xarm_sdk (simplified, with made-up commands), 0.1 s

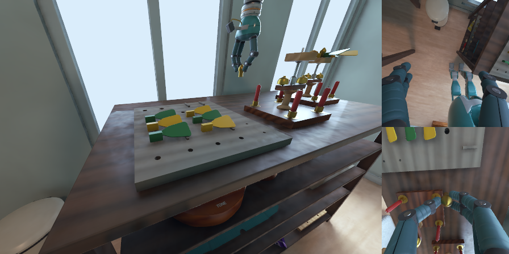R 499 -515 172, 0 1 -100, 97 -23 0, 14, tips 0 -16 145, 12 15 147, -12 16 146. L 473 243 299, 0 0 -100, 0 -100 0, 126, tips 0 75 145, 12 -74 147, -12 -74 147. Base. Head -35 25. Camera 175 -53 170, 74 -52 -42, -57 -82 0
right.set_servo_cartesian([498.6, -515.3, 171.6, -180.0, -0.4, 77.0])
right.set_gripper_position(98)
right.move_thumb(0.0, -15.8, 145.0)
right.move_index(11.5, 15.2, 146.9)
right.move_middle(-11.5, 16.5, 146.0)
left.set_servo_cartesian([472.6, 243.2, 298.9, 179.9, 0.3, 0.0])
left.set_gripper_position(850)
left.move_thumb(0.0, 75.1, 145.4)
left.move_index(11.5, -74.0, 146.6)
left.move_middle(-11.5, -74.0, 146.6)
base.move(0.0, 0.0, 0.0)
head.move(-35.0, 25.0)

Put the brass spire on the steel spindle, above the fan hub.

right.set_servo_cartesian([462.8, -540.3, 207.6, -179.7, -0.4, 77.0])
right.set_gripper_position(3)
right.move_thumb(0.0, -6.8, 141.3)
right.move_index(11.5, 6.6, 143.9)
right.move_middle(-11.5, 9.8, 143.5)
left.set_servo_cartesian([472.4, 243.2, 299.1, 180.0, 0.2, 0.0])
base.move(0.1, 0.1, 0.0)
head.move(-34.9, 25.0)
